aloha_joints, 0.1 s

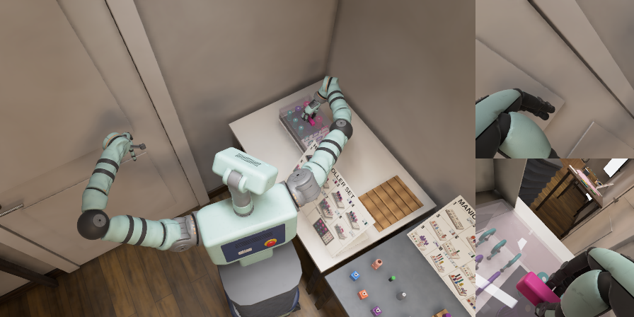R joints 63 71 -65 46 -87 113 30, 483 -474 141, 0 0 -100, -12 99 0, 13, tips 13 26 105, 18 51 106, 4 52 106. L joints 5 135 12 112 131 -58 50, 441 330 414, 0 0 -100, -100 0 0, 81, tips 13 10 103, 18 -89 104, 3 -90 105. Torso joints 276. Base. Camera -431 72 1617, 49 -9 -87, -32 -95 -8
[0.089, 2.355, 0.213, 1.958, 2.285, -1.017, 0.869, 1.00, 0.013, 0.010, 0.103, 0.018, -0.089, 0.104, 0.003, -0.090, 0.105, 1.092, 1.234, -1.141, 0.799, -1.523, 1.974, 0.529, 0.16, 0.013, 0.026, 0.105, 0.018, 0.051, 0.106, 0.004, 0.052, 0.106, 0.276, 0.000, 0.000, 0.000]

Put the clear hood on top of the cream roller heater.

[0.092, 2.353, 0.211, 1.960, 2.284, -1.018, 0.869, 1.00, 0.013, 0.010, 0.103, 0.018, -0.089, 0.104, 0.003, -0.090, 0.105, 1.083, 1.228, -1.138, 0.798, -1.520, 1.961, 0.532, 0.00, 0.015, 0.044, 0.097, 0.017, 0.038, 0.101, 0.003, 0.045, 0.102, 0.276, 0.000, 0.000, 0.000]
